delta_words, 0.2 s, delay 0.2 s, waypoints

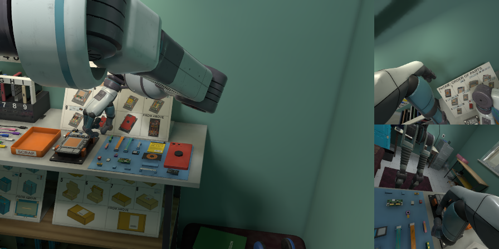R -262 654 1274, -1 100 2, -69 1 -72, 1, tips 24 43 133, 27 74 136, 9 54 93. L -343 198 1368, 0 100 0, -2 0 -100, 119, tips 22 14 152, 30 -130 154, 6 -130 154. Camera 707, 3 42 91, 100 -7 0

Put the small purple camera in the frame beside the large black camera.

R right 48 down 11 near 41 tipnear 1 ccw 31 tipright 1 open 1t500499500i500500500m500500499 L near 1 tipaway 0
